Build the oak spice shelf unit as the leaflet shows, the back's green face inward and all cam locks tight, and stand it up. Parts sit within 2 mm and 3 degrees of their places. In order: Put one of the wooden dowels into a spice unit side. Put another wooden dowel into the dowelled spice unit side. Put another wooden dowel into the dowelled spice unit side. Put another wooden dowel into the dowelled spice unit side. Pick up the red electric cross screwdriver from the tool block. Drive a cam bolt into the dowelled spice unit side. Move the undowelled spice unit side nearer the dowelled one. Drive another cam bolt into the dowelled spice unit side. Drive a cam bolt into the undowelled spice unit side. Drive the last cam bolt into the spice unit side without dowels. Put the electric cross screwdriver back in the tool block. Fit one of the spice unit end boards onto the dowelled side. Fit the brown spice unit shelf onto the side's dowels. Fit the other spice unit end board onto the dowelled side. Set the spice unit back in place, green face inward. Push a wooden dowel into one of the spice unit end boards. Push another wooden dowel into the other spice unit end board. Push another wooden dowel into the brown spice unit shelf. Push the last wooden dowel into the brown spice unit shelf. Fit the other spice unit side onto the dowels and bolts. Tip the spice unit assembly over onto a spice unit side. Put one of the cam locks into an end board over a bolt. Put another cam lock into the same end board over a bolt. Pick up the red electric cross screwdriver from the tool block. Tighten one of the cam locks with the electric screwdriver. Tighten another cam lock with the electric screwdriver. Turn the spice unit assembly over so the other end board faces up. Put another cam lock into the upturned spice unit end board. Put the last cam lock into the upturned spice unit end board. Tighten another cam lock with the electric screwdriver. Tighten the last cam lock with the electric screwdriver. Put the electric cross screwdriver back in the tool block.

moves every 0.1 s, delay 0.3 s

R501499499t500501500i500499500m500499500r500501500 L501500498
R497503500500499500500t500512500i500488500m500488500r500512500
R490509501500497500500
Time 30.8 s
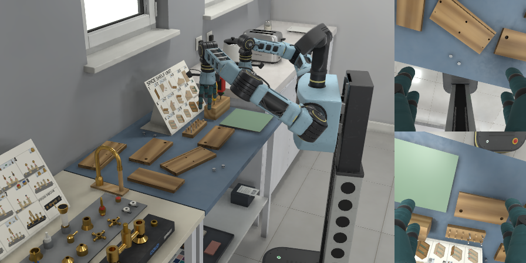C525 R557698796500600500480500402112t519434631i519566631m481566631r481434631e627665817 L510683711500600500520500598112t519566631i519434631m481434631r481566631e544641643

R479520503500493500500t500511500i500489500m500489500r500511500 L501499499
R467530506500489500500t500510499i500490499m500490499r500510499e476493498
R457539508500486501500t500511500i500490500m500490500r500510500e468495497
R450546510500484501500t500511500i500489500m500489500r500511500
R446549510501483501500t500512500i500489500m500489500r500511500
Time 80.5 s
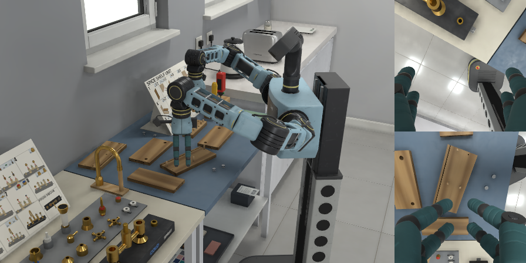C525 R497691717500600500590500456018t519483631i519517631m481517631r481483631e537654781 L488680589500600500496500600112t519566631i519434631m481434631r481566631e555651562

hold
R501499500
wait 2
B500498496
B501494489
B501490481
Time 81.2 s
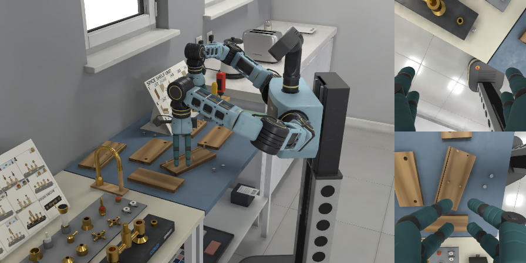C525 R497687718500600500590500456018t519483631i519517631m481517631r481483631e537651780 L488680589500600500496500600112t519566631i519434631m481434631r481566631e555651562

B501486473
B502482465
B502479458
B502475451
B502472444
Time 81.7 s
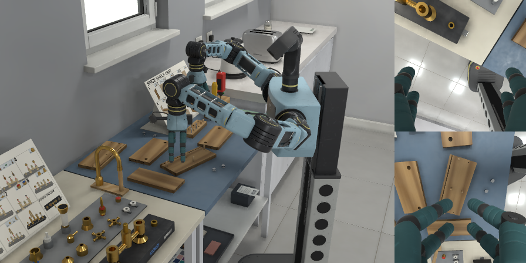C525 R499687726500600500587500451018t519483631i519517631m481517631r481483631e542651787 L483680599500600500501500600112t519566631i519434631m481434631r481566631e548651569

B503468438
B503466433
R502500502 B502463429
B502461425
B502459421
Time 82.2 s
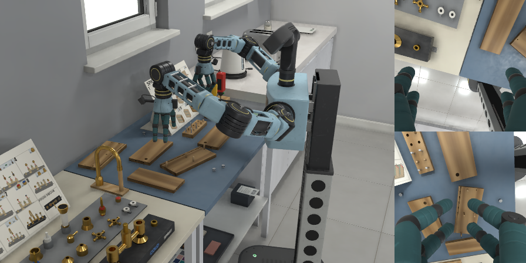C525 R509687759500600500577500436018t519483631i519517631m481517631r481483631e563651810 L469680636500600500520500598112t519566631i519434631m481434631r481566631e528651595

B502458418
B502457416
B502457415
B502457415
B503457416
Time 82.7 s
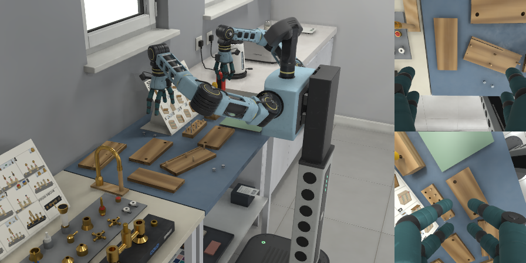C525 R535687803500600500556500417018t519483631i519517631m481517631r481483631e601651837 L463680696500600500546500589112t519566631i519434631m481434631r481566631e507651640

B503457417
B502458419
B502460421
B502462425
B502464429
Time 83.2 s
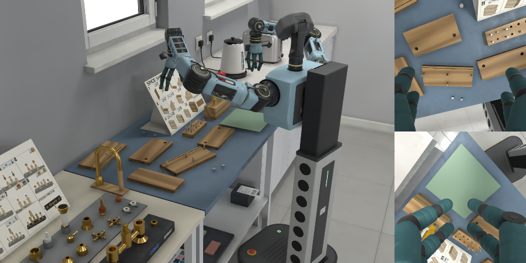C525 R577687841500600500527500404018t519483631i519517631m481517631r481483631e650651853 L475680762500600500572500570112t519566631i519434631m481434631r481566631e500651694

B502467435
B502470440
B502472446
B502475452
B502479460
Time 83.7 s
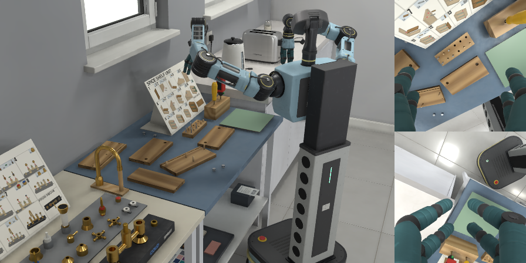C525 R622687861500600500500500400018t519483631i519517631m481517631r481483631e695651853 L503680813500600500588500548112t519566631i519434631m481434631r481566631e508651741

B502484467
B502487475
B501491482
B500495491
hold
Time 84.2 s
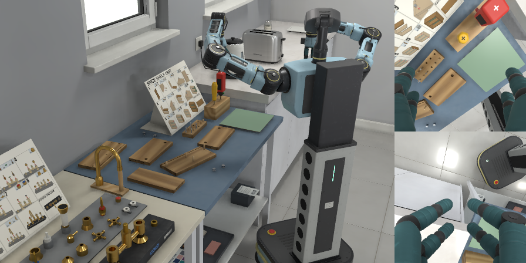C525 R652687868500600500483500401018t519483631i519517631m481517631r481483631e722651847 L526680840500600500595500533112t519566631i519434631m481434631r481566631e519651768

hold
hold
hold
hold
hold
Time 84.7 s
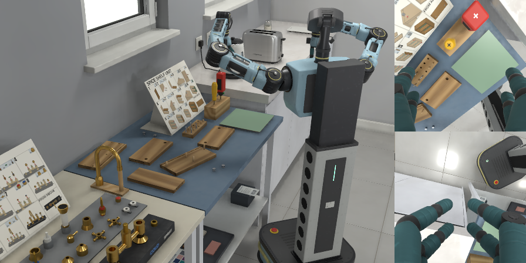C525 R657687868500600500480500402018t519483631i519517631m481517631r481483631e728651846 L531680845500600500596500529112t519566631i519434631m481434631r481566631e522651773

hold
hold
L501503506t500494500i500506500m500506500r500494500
L501506515t500488500i500512500m500512500r500488500
L502512528t500488500i500512500m500512500r500488500
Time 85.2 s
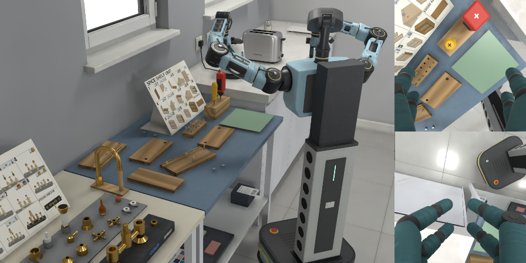C525 R657687868500600500480500402018t519483631i519517631m481517631r481483631e728651846 L531680845500600500596500529112t519566631i519434631m481434631r481566631e522651773

L502517539t500489500i500511500m500511500r500489500
L503521547t500489500i500511500m500511500r500489500
L502522549t500489500i500511500m500511500r500489500
L502522541t500489500i500511500m500511500r500489500
L502521531t500489500i500511500m500511500r500489500
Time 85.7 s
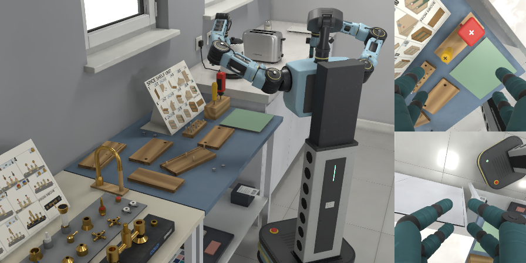C525 R657687868500600500480500402018t519483631i519517631m481517631r481483631e728651846 L531684855500600499596500530088t519551631i519447631m481447631r481553631e524651780

L502520517t500496500i500509500m500509500r500491500
L501518507t500496500i500504500m500504500r500496500
L500512501t500499500r500499500
L500506499t500495499i500505499m500505499r500495499
Lt500500499i500501500m500501500r500499500
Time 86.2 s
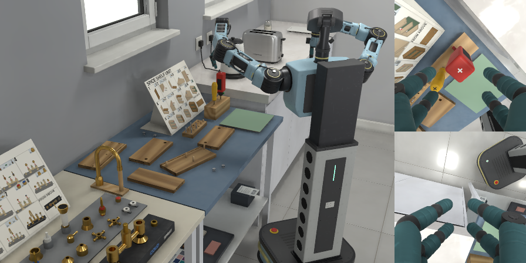C525 R657687868500600500480500402018t519483631i519517631m481517631r481483631e728651846 L531694869500600499596500530059t519537631i519462631m481462631r481538631e531653794

L501500499t500496499i500506499m500506499r500494499
Lt500501500i500500501m500500501r500499500
Li500499500m500499500r500501500
L500503499i500498500m500498500r500502500
L500511499
L499521500500501500500
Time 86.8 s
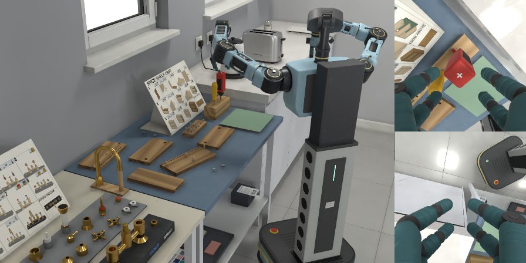C525 R657687868500600500480500402018t519483631i519517631m481517631r481483631e728651846 L531696870500600500596500530052t519534631i519466631m481466631r481533631e531654794

L500531500
L500538499e495512499
L500542499e495513499
L500541498e496512500
L500535499
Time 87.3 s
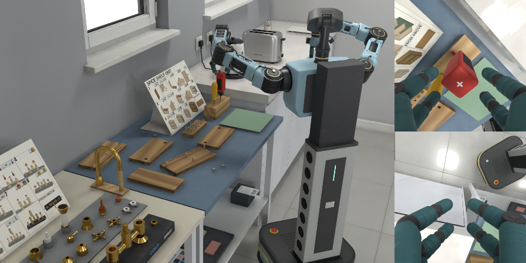C525 R657687868500600500480500402018t519483631i519517631m481517631r481483631e728651846 L531704870500600500596500529054t519535631i519465631m481465631r481535631e530657794

L500527499
L501521499
L501515498
hold
hold
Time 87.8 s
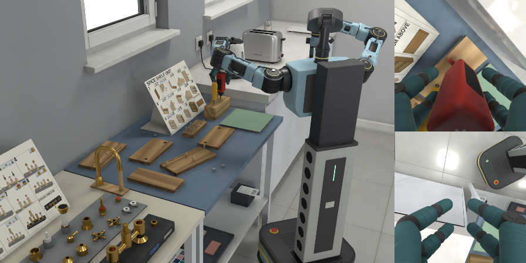C525 R657687868500600500480500402018t519483631i519517631m481517631r481483631e728651846 L531719870500600499596500529054t519535631i519465631m481465631r481535631e528661793

L501500499
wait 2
Lt500495500i500505500m500505500r500495500
hold
Lt500495500i500505500m500505500r500495500
Lt500495500i500505500m500505500r500495500
Lt500495500i500505500m500505500r500495500
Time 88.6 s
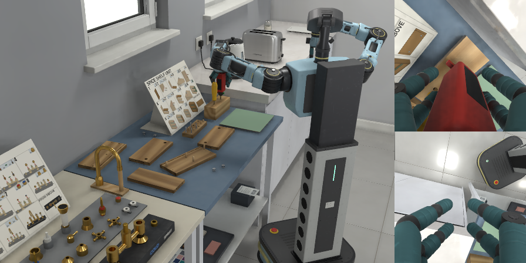C525 R657687868500600500480500402018t519483631i519517631m481517631r481483631e728651846 L531722870500600500596500529053t519534631i519465631m481465631r481535631e527663793

Li500505500m500505500r500495500
Lt500496500i500505500m500505500r500495500
Lt500496500i500505500m500505500r500495500
Lt500496500i500505500m500505500r500495500
Lt500496500i500505500m500505500r500495500
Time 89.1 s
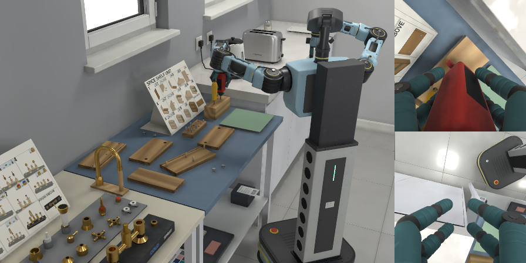C525 R657687868500600500480500402018t519483631i519517631m481517631r481483631e728651846 L531722870500600500596500529037t519526631i519473631m481473631r481527631e527663793

Lt500496500i500505500m500505500r500495500
Lt500496500i500505500m500501500r500500499
Lt500496500i500505500r500501500
Lt500495499i500509497m500511497r500490497
Lt500485494i500524489m500527489r500473489
Lt500480490i500532483m500534483r500465483
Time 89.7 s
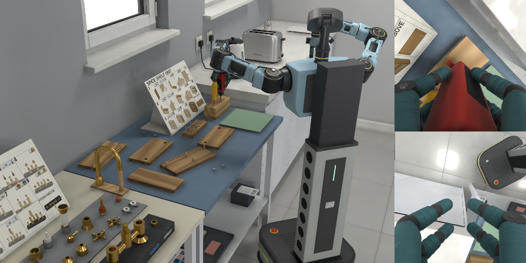C525 R657687868500600500480500402018t519483631i519517631m481517631r481483631e728651846 L531722870500600500596500529023t519520631i519480632m481478632r481523631e527663793

L500496499i500530484r500468484
L500489499m500531484
L501480499t499481492i500531483m500533483r500467483
L501473499t499479490i500535479m500536479r500464480
L501465499t499476488i500538475m500540475r500461476
L501457499t499475487i500539474m500541473r500459474
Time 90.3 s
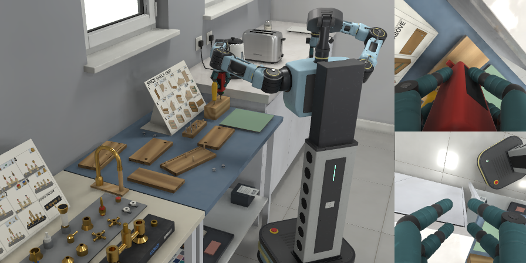C525 R657687868500600500480500402018t519483631i519517631m481517631r481483631e728651846 L531721870500600499596500529018t519517629i519483631m481481631r481519630e527663793

L501453499
L501459499
L501471499
hold
hold
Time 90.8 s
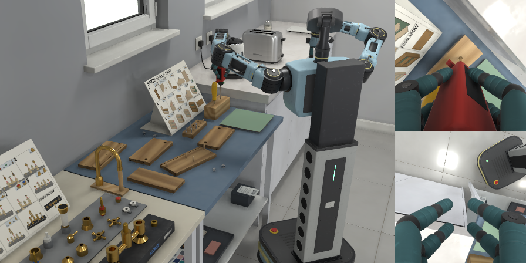C525 R657687868500600500480500402018t519483631i519517631m481517631r481483631e728651846 L531705870500600500596500529017t519516629i519484630m481482631r481519630e529658793

hold
L501498498
L501498498
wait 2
L501491499
L501483499
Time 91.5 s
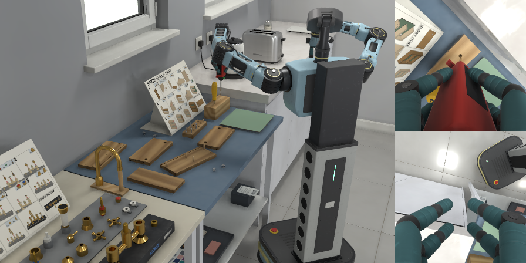C525 R657687868500600500480500402018t519483631i519517631m481517631r481483631e728651846 L531700870500600500596500529017t519516629i519484630m481482631r481519630e530656794

L501471498
L501465498
L501466498
L501473499
L501483499
hold
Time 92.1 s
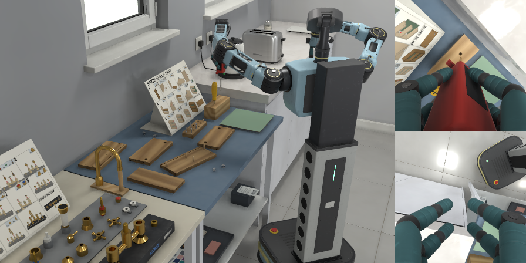C525 R657687868500600500480500402018t519483631i519517631m481517631r481483631e728651846 L531693870500600500596500529017t519516629i519484630m481482631r481519630e531653794

hold
hold
hold
hold
hold
hold
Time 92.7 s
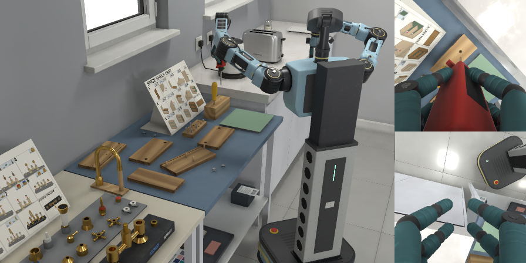C525 R657687868500600500480500402018t519483631i519517631m481517631r481483631e728651846 L531686870500600500596500529017t519516629i519484630m481482631r481519630e534651796

hold
B498498500
B491490500
L502498497 B481480500
B471470500
B464462500
B460457500
B458455500
